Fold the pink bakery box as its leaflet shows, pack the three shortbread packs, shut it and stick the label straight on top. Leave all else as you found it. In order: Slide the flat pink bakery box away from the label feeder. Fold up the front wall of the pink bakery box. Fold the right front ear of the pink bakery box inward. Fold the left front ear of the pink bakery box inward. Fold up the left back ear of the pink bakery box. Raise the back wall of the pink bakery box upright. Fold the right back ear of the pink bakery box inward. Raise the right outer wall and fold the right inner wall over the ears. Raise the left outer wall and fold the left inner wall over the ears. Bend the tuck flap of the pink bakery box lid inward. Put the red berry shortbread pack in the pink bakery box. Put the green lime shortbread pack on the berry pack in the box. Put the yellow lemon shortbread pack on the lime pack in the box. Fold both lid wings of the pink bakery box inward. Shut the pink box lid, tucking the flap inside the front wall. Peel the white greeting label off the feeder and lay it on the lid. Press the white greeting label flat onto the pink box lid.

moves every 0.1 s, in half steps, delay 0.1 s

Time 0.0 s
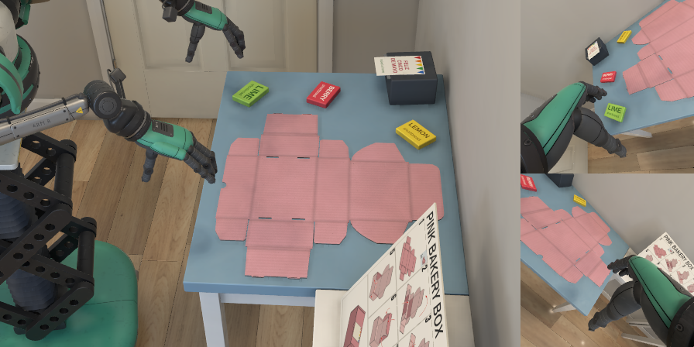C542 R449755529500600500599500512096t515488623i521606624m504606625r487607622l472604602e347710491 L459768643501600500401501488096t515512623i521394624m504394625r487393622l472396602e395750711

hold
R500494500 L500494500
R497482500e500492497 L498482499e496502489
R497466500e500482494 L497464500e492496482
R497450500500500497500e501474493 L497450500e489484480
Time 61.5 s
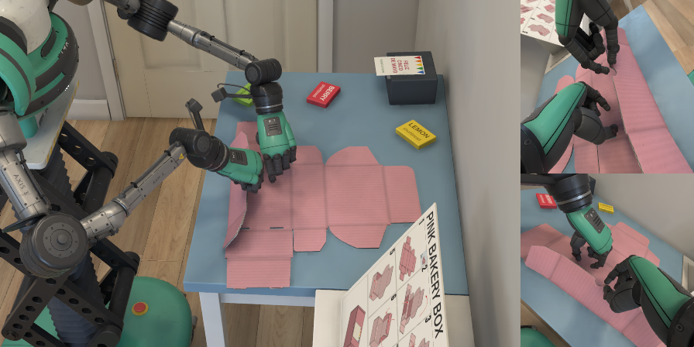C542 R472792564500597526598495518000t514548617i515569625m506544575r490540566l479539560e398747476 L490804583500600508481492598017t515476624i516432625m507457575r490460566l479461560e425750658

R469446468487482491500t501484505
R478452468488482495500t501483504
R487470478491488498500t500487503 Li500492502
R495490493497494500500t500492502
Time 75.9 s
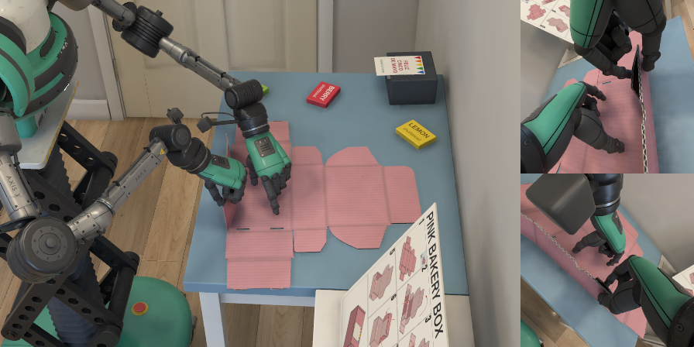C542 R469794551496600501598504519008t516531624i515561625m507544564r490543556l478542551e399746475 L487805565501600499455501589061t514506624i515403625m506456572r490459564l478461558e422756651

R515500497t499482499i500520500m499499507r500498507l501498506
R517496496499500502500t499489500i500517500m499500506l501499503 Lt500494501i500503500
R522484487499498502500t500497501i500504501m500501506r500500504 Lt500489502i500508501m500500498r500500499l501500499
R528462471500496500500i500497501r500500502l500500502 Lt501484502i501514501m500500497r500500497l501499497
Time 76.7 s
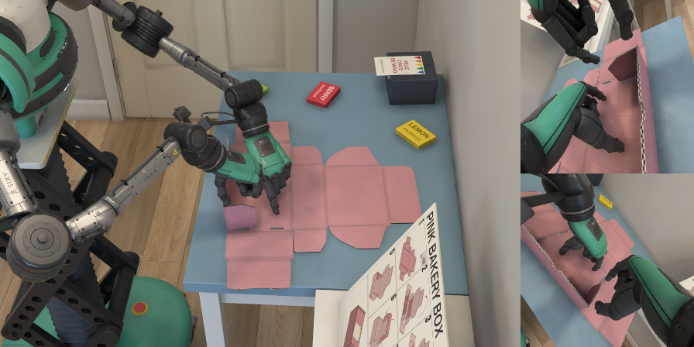C542 R477784541499600501589501545021t516523624i516574625m506543574r490540565l479539559e399736467 L487805565501600499455501589060t514505624i515404626m506456568r490459560l479460555e422756651

R528482461506436490500m500500501 Lt501485501i501512501m500500497r500499497l500499498
R518490479505462494500i499506501 Lt501488502i501509502m500500497r500499497l500499498
R509498492l500500501 Lt501490502i501507501l500499498
Lt501492502i501505501m500499499r500499499
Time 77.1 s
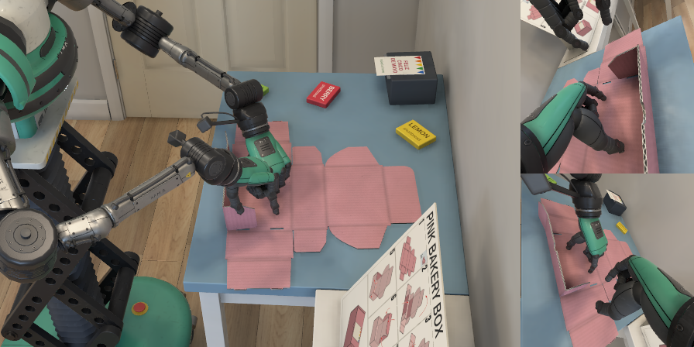C542 R481781536503600504571495570027t514518624i515576625m506543575r490541566l479539559e398731464 L487805565501600499455501589061t514506624i515404626m506456564r490458557l478459552e422756651

Lt500494501i500504500m500500501r500499501l500500501
Rt501499500 L496540510i500503501m500500502r500500502
Rt501493500i500506500 L497522516t500496501i500501501m500501503
R504502501t500488500i500512500 L499500523t501500500i501497500m500500506r500502503l500500502
R504500501t500484500i500516500 L502474528t501506499i501495499m500500506r500501507l500501503
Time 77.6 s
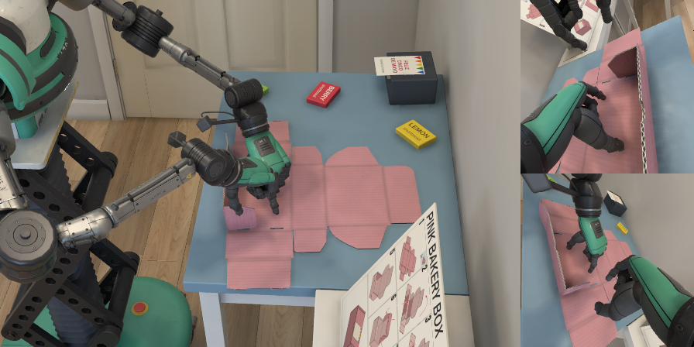C542 R481781536503600504572495570036t515512624i515582626m506543575r490541566l479539560e398732464 L486805566500600501455499589059t515502625i515400625m506456568r490459559l478459553e422756652

Rt500486500i500513500 L504446530499500502500t500509499i500496499m500500506r500501506l500501503
R498496514499494502500 L501432545m500500504
R498498530499488502500 L496434566t500502500r500500502l500500502
R502498565497474500500 L489440599502500501500
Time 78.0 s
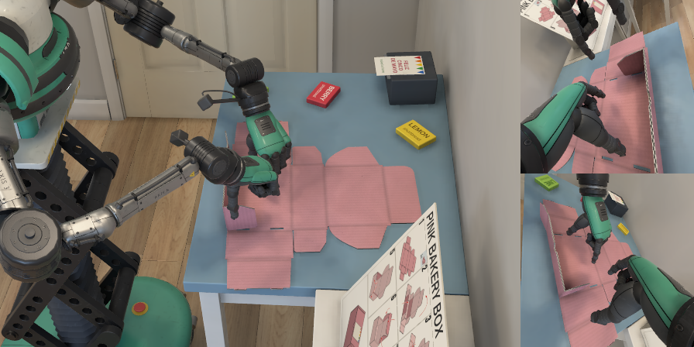C542 R481780539502600504569496572056t515498624i515595626m506543575r490541566l479539560e400732465 L486794576500600501455499589070t515511623i515396624m506456574r490460565l478460557e422752660

R504500596496460502500 L479444625
R503500600496462502500 L468458617l501501502
R502504581497474503500e550510546 L453474589502500504500
R502520549499488502500 L422488572502502504500
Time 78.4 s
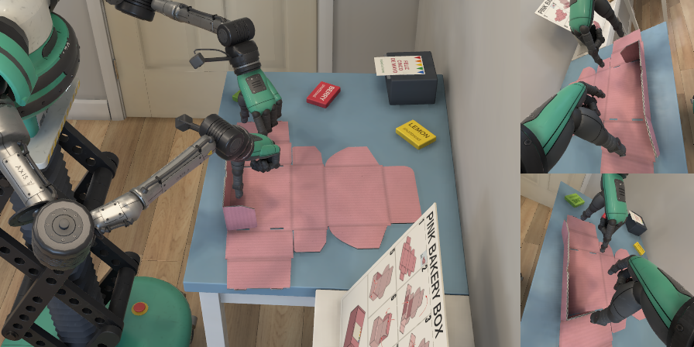C542 R481781557500600501550499586056t515498624i515595626m506543575r490541566l479539560e411736475 L480785597499600501455498589069t515510624i515396624m506456574r490460566l479461559e413746678

R499540528500494500500 L392496573503504503500
R498560514 L389502568
R499568510 L407504559503504503500
R500576506 L441506544
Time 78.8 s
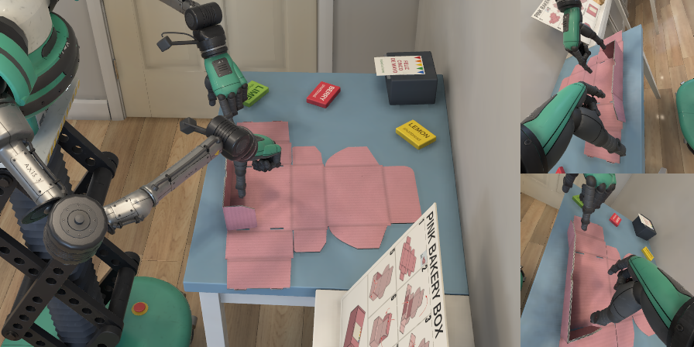C542 R481791561500600501548499588056t515498624i515595626m506543575r490541566l479539560e412740480 L459785610498600503457497590069t515511624i515396624m506456574r490460566l479461559e398734695

R502576501 L471508531
R500554500 L490506515
hold
hold
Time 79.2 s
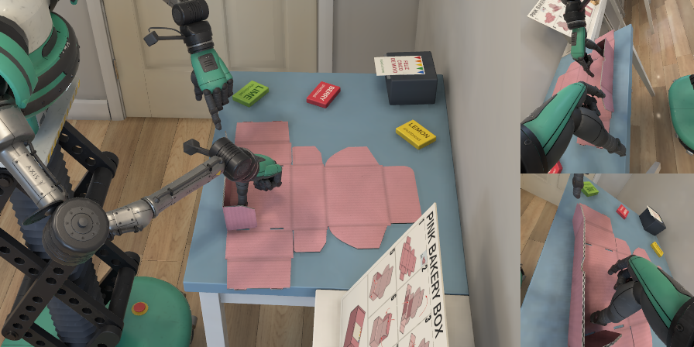C542 R481802562500600501548499588056t515498624i515595626m506543575r490541566l479539560e411743482 L456786614497600503458496590069t515511624i515396624m506456574r490460566l479461559e394728699

hold
R500500500
hold
hold
hold
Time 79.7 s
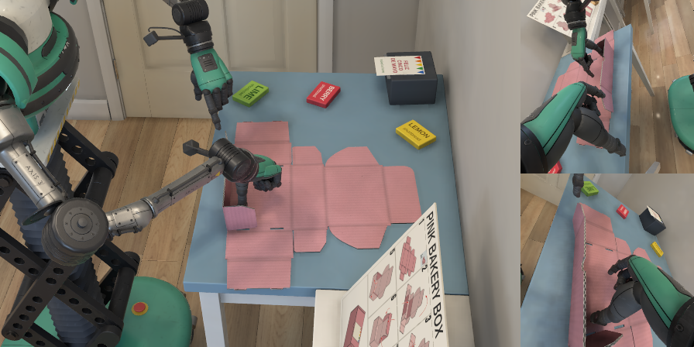C542 R481802562500600501548499588056t515498624i515595626m506543575r490541566l479539560e411743482 L455786614497600503458496590069t515511624i515396624m506456574r490460566l479461559e394728699

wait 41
R497508500
R494520500
R494528500
R496526499
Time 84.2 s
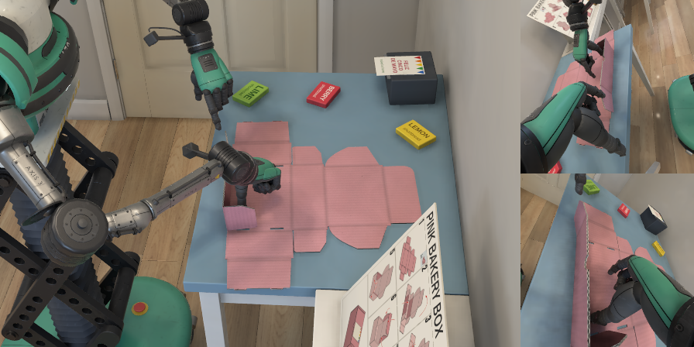C542 R481805562500600501548499588056t515498624i515595626m506543575r490541566l479539560e410744482 L455786614497600503458496590069t515511624i515396624m506456574r490460566l479461559e394728699

R497524500
R498528499t500501500
R497530497
Rt500503500
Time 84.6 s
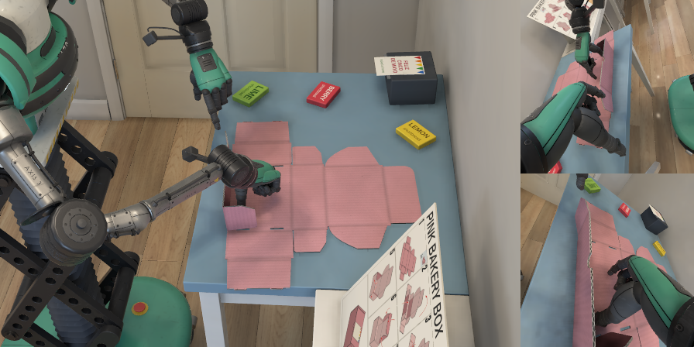C542 R481806562501600502548498588058t515496624i515593626m506543575r490541566l479539560e410745483 L455786614497600503458496590069t515511624i515396624m506456574r490460566l479461559e394728699

Rt500504500i500503499
Rt501505501i501503499
Rt500505501i501503499
R497532497t500505501i501503500
R495534496t500506501
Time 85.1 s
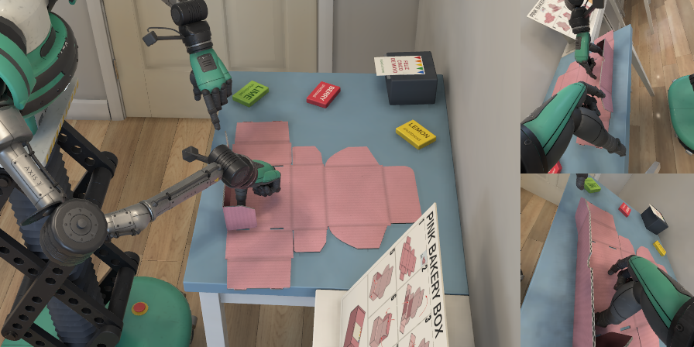C542 R481806562501600502548498588058t515496624i515594625m506543575r490541566l479539560e410745483 L455786614497600503458496590069t515511624i515396624m506456574r490460566l479461559e394728699

R495536496
Rt500507502i500504500
Rt500508502i500505500
hold
Rt500506501
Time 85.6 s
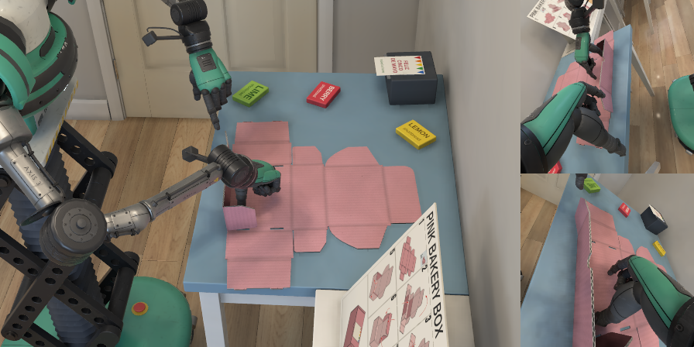C542 R481806562501600502548498588058t515496624i515594626m506543575r490541566l479539560e410745483 L455786614497600503458496590069t515511624i515396624m506456574r490460566l479461559e394728699

Rt501510502i501492501m500500499r500500499l500500499
Rt501519502i501482501m500500497r500500497l500500497
Rt501527501i501474500
Rm500500497r500500497l501500497
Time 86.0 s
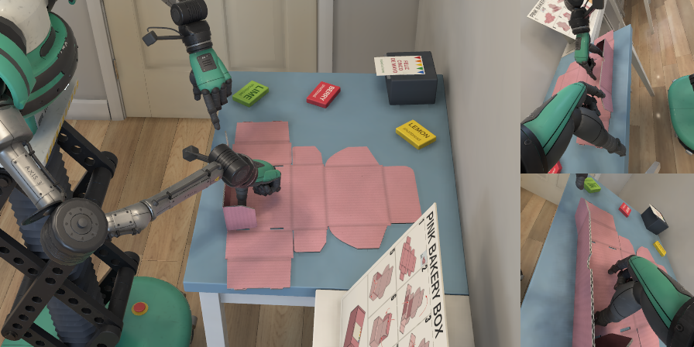C542 R481806563501600502548498588060t515494624i515596626m506543573r490541564l479539558e410745483 L455786614497600503457496590069t515511624i515396624m506456574r490460566l479461559e394728699

Rm500500497r500500497l501501498
Rt501525500m500500497l501501498
Rt501516500i502490500m500500497r500500497l500500498
Rt500510500i501496500m500500497l500500498
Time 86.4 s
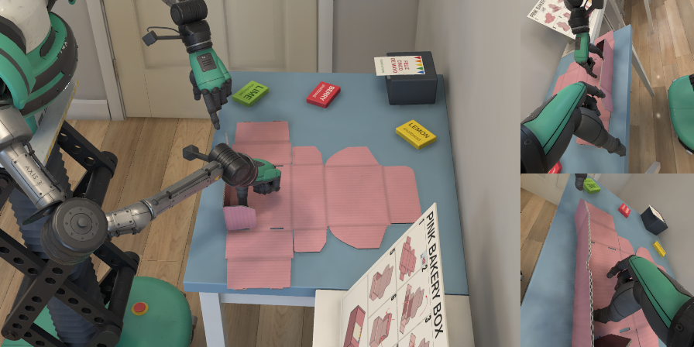C542 R481805563501600501548498588046t515503625i514585626m506543569r491541561l479540555e410745483 L455786614497600503457496590069t515511624i515396624m506456574r490460566l479461559e394728699

Rt500504500i501500500m500500497r499500497l500500498
Rt500501500i501503500m500500497r499501498l500501498
Rt500499500i501504500m500501498l500501499
Rt499497500i500506500m500501500r500501501l500500501
Rt499496500m500500503r500500502l500500502
